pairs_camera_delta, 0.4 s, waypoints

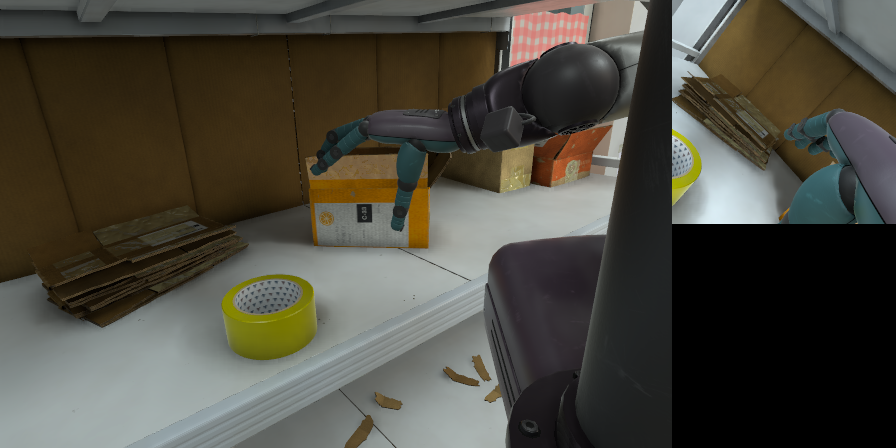R 28 -38 491, -42 71 57, -79 -59 15, 96, tips 15 -12 123, 21 106 124, 4 106 126, -13 106 122, -28 104 102. Camera 290, -6 -93 -35

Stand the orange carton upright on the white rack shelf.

position x=-3 y=-6 z=-9 rotation rx=-1.9 ry=-2.1 rz=+2.1 thumb thumb_x=+0 thumb_y=+0 thumb_z=+0 index index_x=+0 index_y=-1 index_z=+1 middle middle_x=+0 middle_y=+0 middle_z=+0 ring ring_x=+0 ring_y=+0 ring_z=+0 little little_x=+0 little_y=+0 little_z=+0
